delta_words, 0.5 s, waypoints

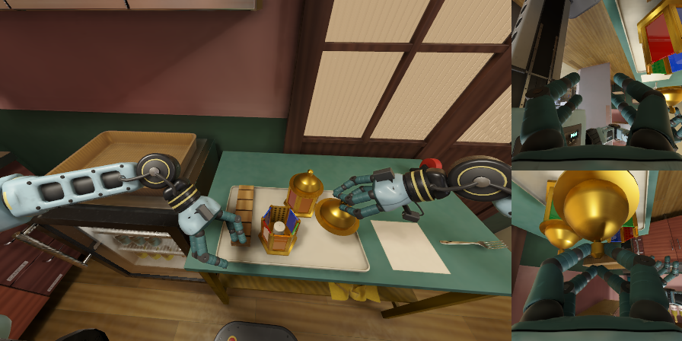R 222 355 266, -61 71 35, -50 0 -87, 13, tips 19 -13 130, 19 16 131, -19 6 130, -19 -4 131. L -62 392 153, 56 72 -40, 57 1 82, 45, tips 19 31 131, 19 -31 131, -19 -30 131, -19 31 131. Base. Camera 1409, 0 70 72, 100 0 0

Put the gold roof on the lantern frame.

R left 114 up 2 away 2 tipleft 1 close 13t500517493i500472486m500475483r500526482 L left 1 open 1t500500500i500500500m500500500r500500500
